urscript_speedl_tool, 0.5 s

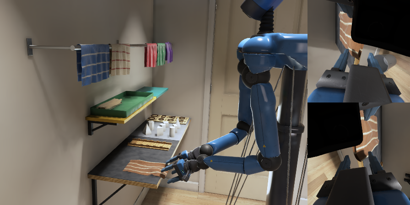R 110 702 1450, -85 51 15, -50 -86 14, 57. L 82 703 1348, -80 51 31, 49 86 -14, 60. Base. Camera 1468, 0 22 98, 100 -2 0

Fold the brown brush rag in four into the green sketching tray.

speedl(in_tool([-0.002, 0.002, 0.042, -0.08, -0.01, 0.00]), a=5) # right
rq_move(100) # right
speedl(in_tool([0.000, -0.002, 0.042, 0.09, 0.01, 0.00]), a=5) # left
rq_move(101) # left
set_base([0.000, 0.000, 0.000])
